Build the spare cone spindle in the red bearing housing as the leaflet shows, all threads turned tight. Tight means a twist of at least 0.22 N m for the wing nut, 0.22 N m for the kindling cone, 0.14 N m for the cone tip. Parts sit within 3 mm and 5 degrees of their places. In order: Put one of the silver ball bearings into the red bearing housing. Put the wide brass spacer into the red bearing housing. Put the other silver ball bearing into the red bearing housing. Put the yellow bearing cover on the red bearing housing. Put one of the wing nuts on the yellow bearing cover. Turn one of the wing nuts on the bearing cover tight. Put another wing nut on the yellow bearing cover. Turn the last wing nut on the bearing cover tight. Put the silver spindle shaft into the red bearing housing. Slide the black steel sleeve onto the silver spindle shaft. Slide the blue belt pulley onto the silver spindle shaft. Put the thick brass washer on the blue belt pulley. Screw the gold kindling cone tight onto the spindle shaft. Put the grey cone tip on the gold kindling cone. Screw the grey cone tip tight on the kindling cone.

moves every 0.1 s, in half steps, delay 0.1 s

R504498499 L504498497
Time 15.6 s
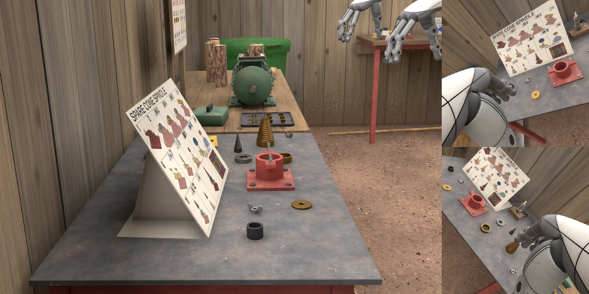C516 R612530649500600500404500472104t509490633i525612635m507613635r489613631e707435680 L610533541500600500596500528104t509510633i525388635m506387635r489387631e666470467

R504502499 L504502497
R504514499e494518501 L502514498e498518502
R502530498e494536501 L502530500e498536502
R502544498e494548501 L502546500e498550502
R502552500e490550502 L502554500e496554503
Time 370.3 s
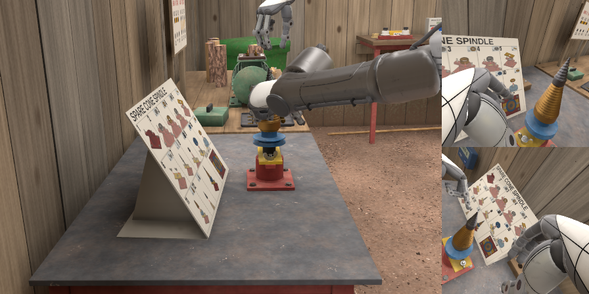C516 R539529603500600500412500453035t514525634i526576635m507576635r489544571e625452671 L532563537525570567591506459071t509509633i516391635m506453580r489456572e586519419

hold
hold
hold
hold
hold
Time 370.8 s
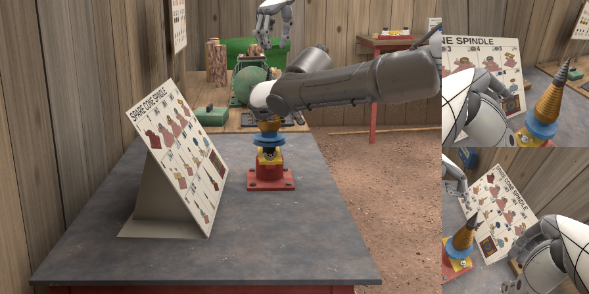C516 R539529603500600500412500453035t514525634i526576635m507576635r489544571e625452671 L532563537525570567591506459071t509509633i516391635m506453580r489456572e586519419

done
